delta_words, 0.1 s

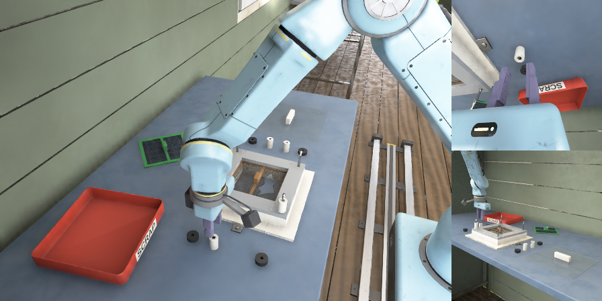R -31 516 452, 0 100 -1, -39 0 -92, 28. Base. Camera 585, 0 58 81, 100 0 0

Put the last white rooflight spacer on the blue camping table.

R right 20 up 55 away 9 tipaway 0 B500500500
